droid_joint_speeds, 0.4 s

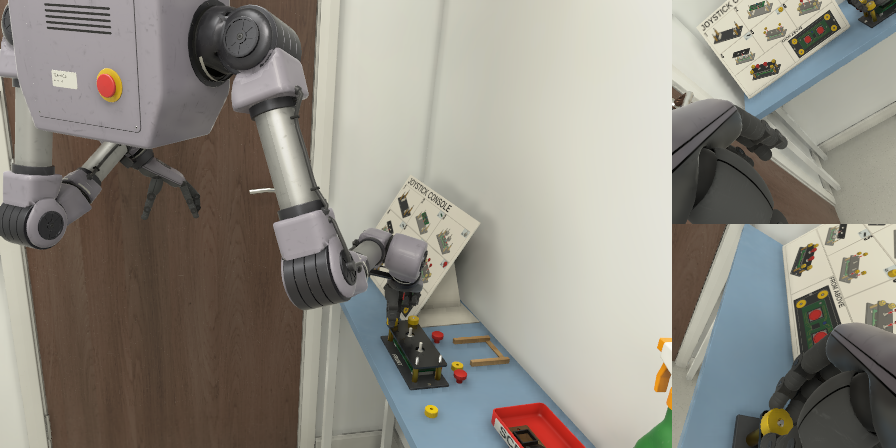R joints -18 25 102 33 -48 -14, 376 -372 863, -1 1 -100, 96 26 -1, 17, tips 15 31 124, 22 63 125, 5 62 125, -11 40 61, -27 38 55. L joints -17 -2 139 25 -94 -39, 320 190 1018, 0 0 -100, -70 72 0, 96, tips 15 12 123, 26 -105 124, 5 -106 125, -16 -106 122, -40 -102 103. Torso joints 615. Base. Camera -721 -684 1484, 87 37 -34, 41 -91 6

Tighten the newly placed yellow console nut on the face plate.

[0.12, -0.70, -0.19, -2.03, -0.34, 2.42, 0.98, 0.000, 0.000, 0.000, 0.000, 0.000, 0.000, 0.000, 0.000, 0.000, 0.000, 0.003, -0.006, 0.000, 0.003, -0.007, 0.00, 0.00, 0.00, 0.00, 0.00, 0.00, 0.00, 0.000, 0.000, 0.000, 0.000, 0.000, 0.000, 0.000, 0.000, 0.000, 0.000, 0.000, 0.000, 0.000, 0.000, 0.000, 0.000, 0.000, 0.000, 0.000]
